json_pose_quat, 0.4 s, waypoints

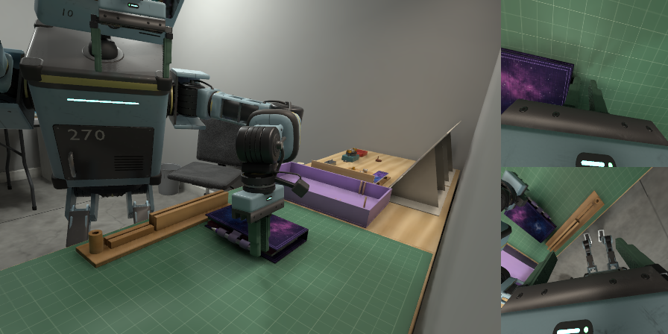R 427 65 358, 0 0 -100, 0 -100 0, 110. L 599 294 39, 12 7 -99, 48 -88 0, 17. Base. Camera 1075 44 359, -88 39 -28, 38 92 10
{"right": {"position": [0.427, 0.065, 0.358], "rotation": [0.000, -1.000, 0.000, -0.001], "gripper": 0.110}, "left": {"position": [0.599, 0.294, 0.039], "rotation": [0.018, -0.966, -0.247, -0.069], "gripper": 0.017}, "base": [0.000, 0.000, 0.000]}

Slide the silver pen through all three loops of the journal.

{"right": {"position": [0.428, 0.064, 0.358], "rotation": [0.001, -1.000, -0.001, 0.000]}, "left": {"position": [0.565, 0.273, 0.102], "rotation": [0.018, -0.965, -0.252, -0.067], "gripper": 0.060}}
